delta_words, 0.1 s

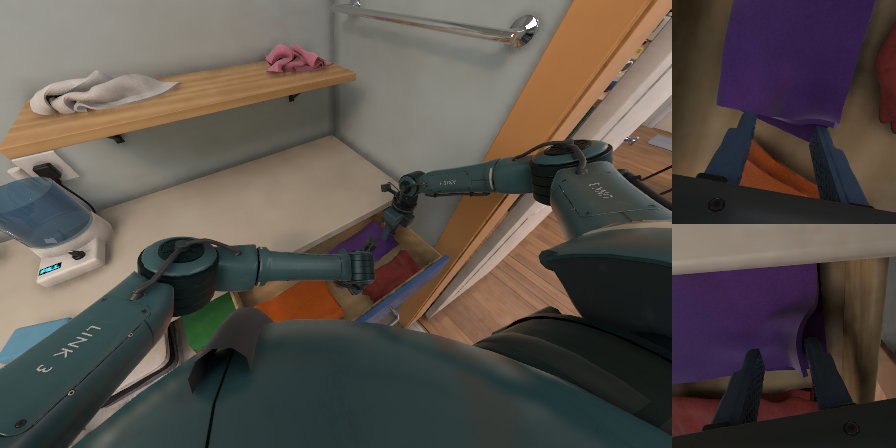R 176 588 475, -16 99 -3, 73 13 67, 35. L 13 587 325, -17 89 43, 61 44 -66, 45. Base. Head -20 49. Camera 1399, 0 75 66, 100 0 0

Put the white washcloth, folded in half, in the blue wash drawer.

R right 1 up 2 near 1 tipaway 0 L right 1 up 1 near 2 tipaway 0 B500500500
